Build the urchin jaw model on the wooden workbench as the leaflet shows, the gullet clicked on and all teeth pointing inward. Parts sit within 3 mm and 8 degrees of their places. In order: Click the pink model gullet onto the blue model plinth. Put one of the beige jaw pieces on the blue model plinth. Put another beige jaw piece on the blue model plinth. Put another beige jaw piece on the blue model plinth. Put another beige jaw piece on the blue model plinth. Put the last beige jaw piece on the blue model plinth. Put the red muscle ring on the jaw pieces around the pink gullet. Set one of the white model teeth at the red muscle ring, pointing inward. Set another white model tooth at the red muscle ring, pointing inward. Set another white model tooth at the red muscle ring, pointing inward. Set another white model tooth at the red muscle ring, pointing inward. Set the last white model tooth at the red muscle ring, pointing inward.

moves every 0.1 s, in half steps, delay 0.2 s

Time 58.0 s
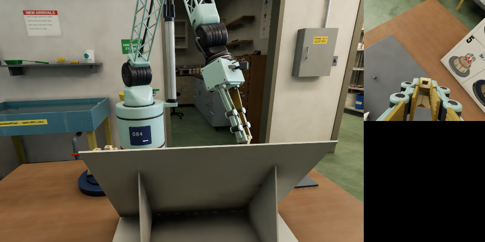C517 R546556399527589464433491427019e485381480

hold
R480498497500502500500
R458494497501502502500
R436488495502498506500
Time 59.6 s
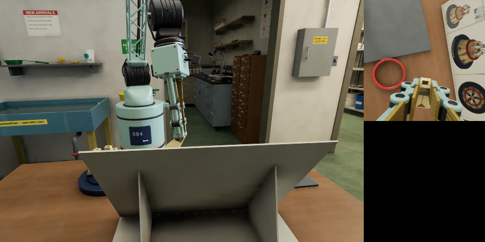C517 R493549394509598483480485403019e459374478

R399488490519460505500
R397486489520458501500
R395486490520456496500
R392486488519456493500
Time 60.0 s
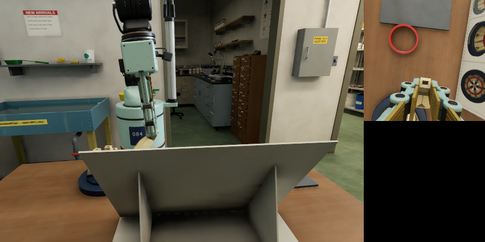C517 R471546392508600498511497401019e448375473

R393486490516456487500
R393486490516456481500
R391494489514456475500
R388500488512456471500
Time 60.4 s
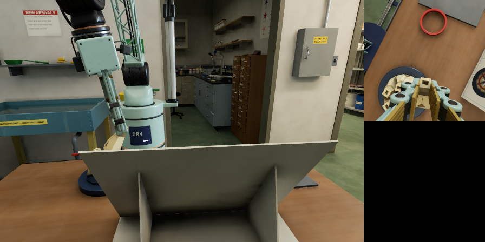C517 R448542390513598515544507411019e434379465

R405528492512462471500
R436566495516470474500
R468588500515476479500
R496588512516482485500
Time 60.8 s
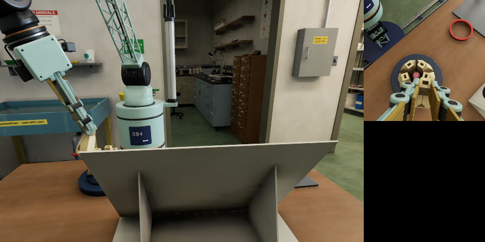C517 R425543388527592529571501430019e416389452

R514574525510490494500
R520548524
R514522520
R506506510498500501500
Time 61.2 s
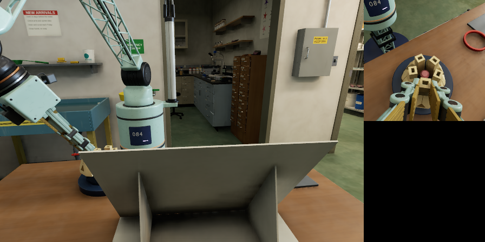C517 R422561391534583544580500440019e409406434

hold
hold
hold
R503512501500502500500
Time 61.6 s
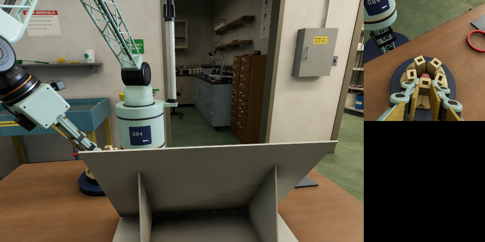C517 R424564393533583544580500440019e410406434

R503524501502504499500
R501526502
R498522501500502500500
R501512502
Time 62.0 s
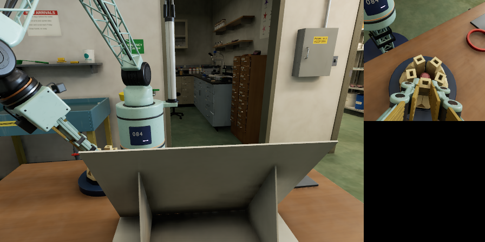C517 R425567394534583544579500439019e410408433

hold
hold
R501506502501500502514
R501506502500500500510
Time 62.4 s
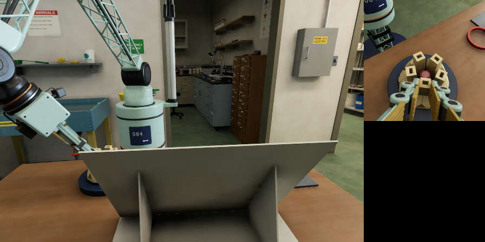C517 R425569393534583544579500439019e409409431

hold
hold
hold
hold
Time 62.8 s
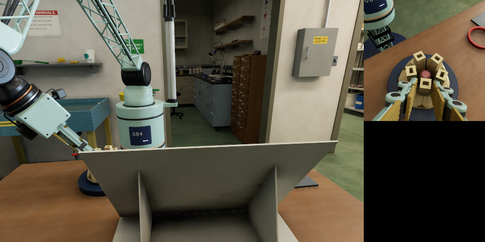C517 R424570394535583544579500439033e409410431

R496492495
R491478488
R503464490498502505514
R530454499497506510500
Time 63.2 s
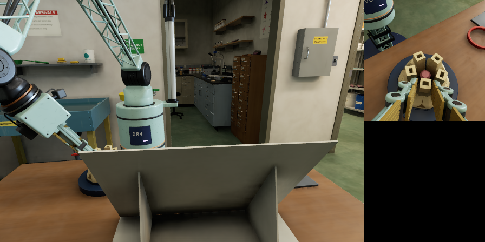C517 R424569393534583544579500439029e409409431

R556456512494518517533
R566468519494534528500
R565478524493544531526
R559486520490550530500
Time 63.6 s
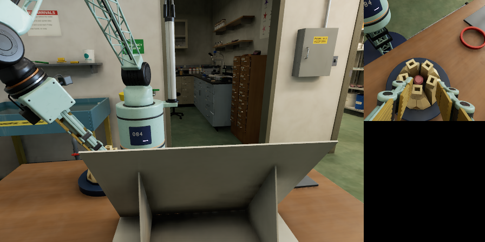C517 R430561393531586540574504433054e415401439

R553488520489554528521
R552490518488554524500
R554492517486554520522
R555492519485556517500
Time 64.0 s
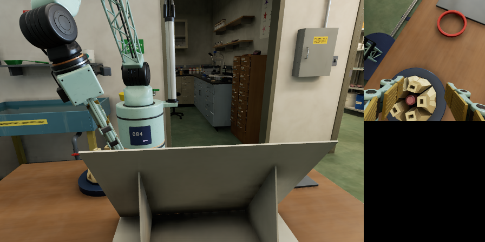C517 R443557398522595524542513410089e428387453

R555494519484558513527
R555496519482558509500
R555498519483556505500
R556500521483556500500
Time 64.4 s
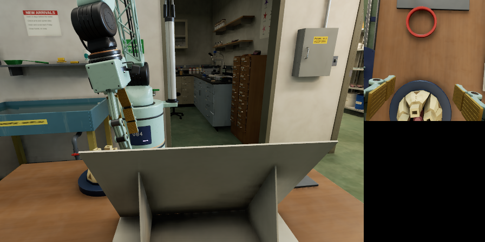C517 R456556402514599505498506400119e438378467

R555504519483554496500
R555508519484552493500
R552512518487552490500
R548514518489548487500
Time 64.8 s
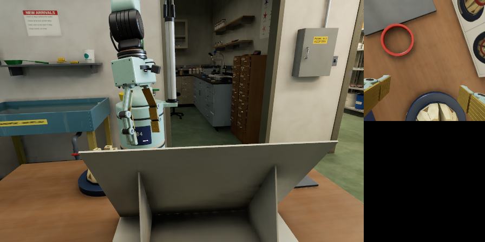C517 R468556406510599486456492411130e447372478

R543516516489544487500
R540516514490540487500
R539516513493538488500
R541516512494538485500
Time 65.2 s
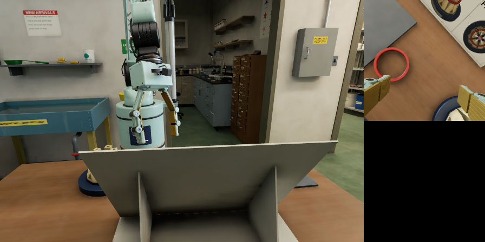C517 R478560410510596473425489435130e455372481

R543520511493538483500
R548528513492542480500
R554538517493542477500
R553546520496534480500
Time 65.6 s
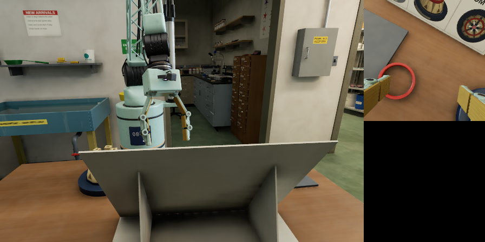C517 R486565413510593464408495461130e463375479

R553552520499520486500
R543546516501510491500
R523536508
R508522503
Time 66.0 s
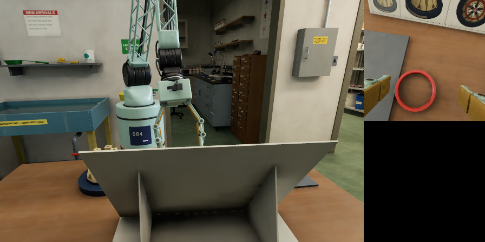C517 R498574417512590458401506487130e477382472

R503508501502496499500
hold
R498500501
hold
